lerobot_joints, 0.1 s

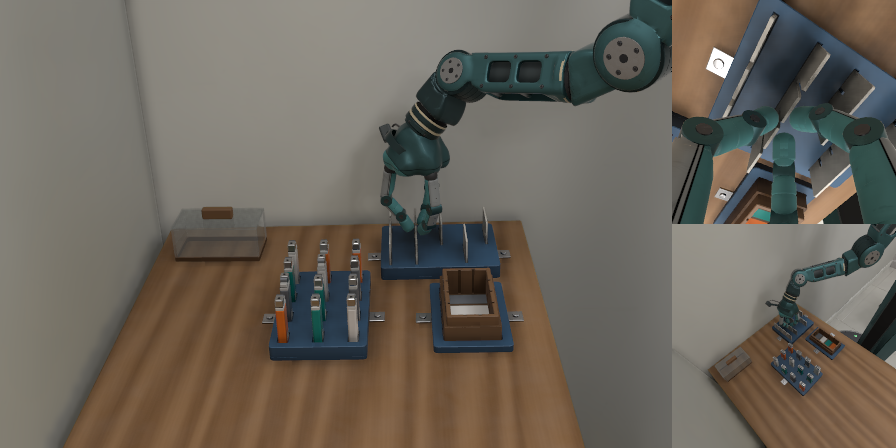R joints -9 15 66 29 -52 131, 502 111 62, 0 0 -100, -70 -72 0, 12, tips 0 -14 153, 12 7 152, -13 8 152. Torso joints 831. Base. Camera -398 1017 686, 69 -57 -44, -66 -75 -6
{"j1.pos": -9.3, "j2.pos": 15.4, "j3.pos": 66.3, "j4.pos": 29.0, "j5.pos": -51.6, "j6.pos": 131.3, "grip.pos": 8, "thumb_x.pos": 0.0, "thumb_y.pos": -14.1, "thumb_z.pos": 152.9, "index_x.pos": 12.3, "index_y.pos": 7.1, "index_z.pos": 152.3, "middle_x.pos": -13.0, "middle_y.pos": 7.5, "middle_z.pos": 152.3, "t1.pos": 830.7, "forward.pos": 0.0, "left.pos": 0.0, "turn_left.pos": 0.0}

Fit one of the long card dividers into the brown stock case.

{"j1.pos": -9.3, "j2.pos": 15.7, "j3.pos": 65.0, "j4.pos": 29.5, "j5.pos": -50.7, "j6.pos": 130.7, "grip.pos": 2, "thumb_x.pos": 0.0, "thumb_y.pos": -8.1, "thumb_z.pos": 151.9, "index_x.pos": 8.3, "index_y.pos": 5.1, "index_z.pos": 152.3, "middle_x.pos": -9.0, "middle_y.pos": 5.5, "middle_z.pos": 152.3, "t1.pos": 830.7, "forward.pos": -0.2, "left.pos": 0.0, "turn_left.pos": 0.0}
